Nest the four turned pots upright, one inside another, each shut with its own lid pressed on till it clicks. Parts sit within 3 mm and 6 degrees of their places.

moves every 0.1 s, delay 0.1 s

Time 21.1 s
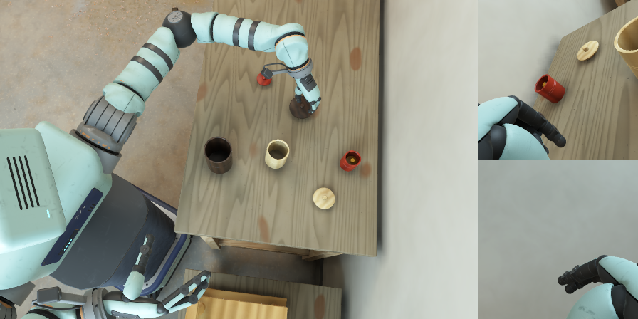C572 R474644254553508585585496447081t513490603i518589604m503590605e402666167 L540740364502600499431501573017t513481605i513440606m505463562e456708401

L464507540500503501500
L465507539500503501500
L466507538501503501500
L470507533501503501500
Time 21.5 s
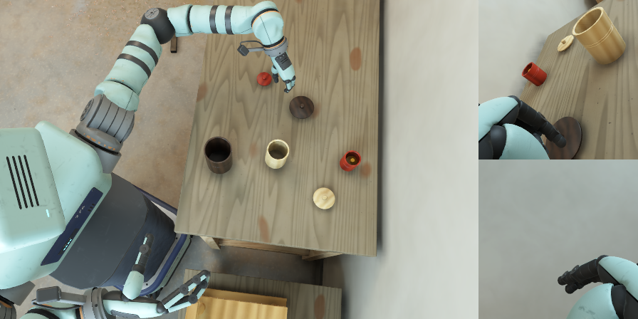C572 R474644254553508585585496447081t513490603i518589604m503590605e402666167 L524744383501600500435501576017t513481605i513441606m505463562e437713407

L478505524500502501500
L486502514500501501500
hold
L498499501
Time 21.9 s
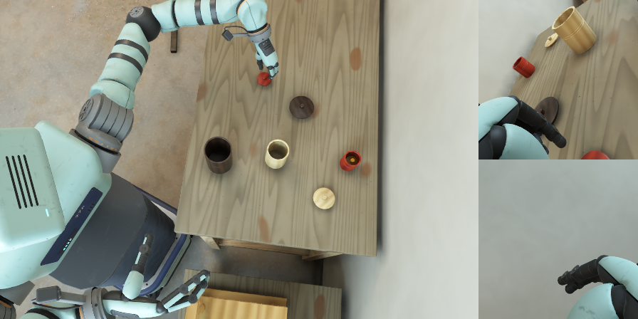C572 R474644254553508585585496447081t513490603i518589604m503590605e402666167 L516746392500600500437501578017t513481605i513441606m505463562e432714408

hold
hold
L499505500t500497500i500501500
L499511501t500493499i500505499m500500499
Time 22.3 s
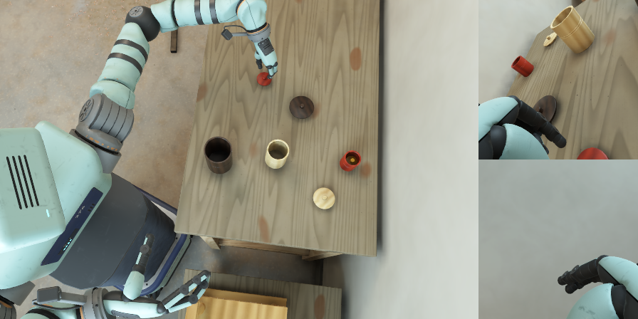C572 R474644254553508585585496447081t513490603i518589604m503590605e402666167 L516746392500600500437500578017t513481605i513441606m505463562e431714408

L499513501t500496500i500503500m499500500
L498512500t500497499m499500500
L498510499t500494499i500505499m500500499
L499507499t500496500i500504500m500500501
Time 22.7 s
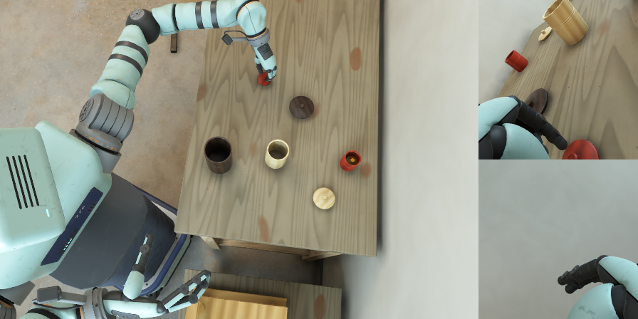C572 R474644254553508585585496447081t513490603i518589604m503590605e402666167 L516753393500600500437500578010t513476604i513444605m505464562e431716408

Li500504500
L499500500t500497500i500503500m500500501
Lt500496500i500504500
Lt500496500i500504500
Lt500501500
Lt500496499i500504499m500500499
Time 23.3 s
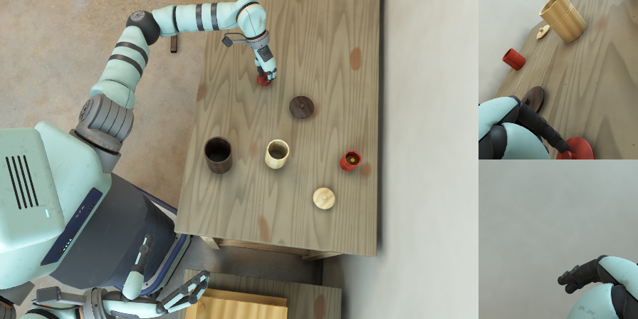C572 R474644254553508585585496447081t513490603i518589604m503590605e402666167 L516754393500600500437500578003t513472605i513449606m505464563e431718408

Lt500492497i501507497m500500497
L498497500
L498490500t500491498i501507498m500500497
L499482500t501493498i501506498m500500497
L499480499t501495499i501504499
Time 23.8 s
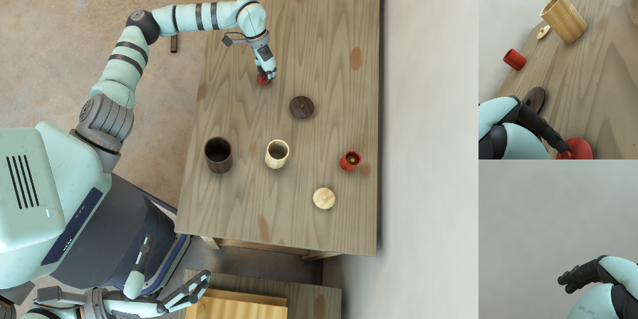C572 R474644254553508585585496447081t513490603i518589604m503590605e402666167 L516753393500600500437500578001t513471604i513450605m505463560e431717408

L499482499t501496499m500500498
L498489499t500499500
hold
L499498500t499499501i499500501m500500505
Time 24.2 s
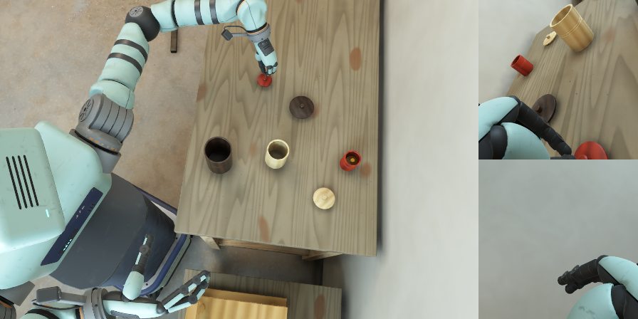C572 R474644254553508585585496447081t513490603i518589604m503590605e402666167 L516747393500600500437500578000t513466603i514454604m505463557e431714408

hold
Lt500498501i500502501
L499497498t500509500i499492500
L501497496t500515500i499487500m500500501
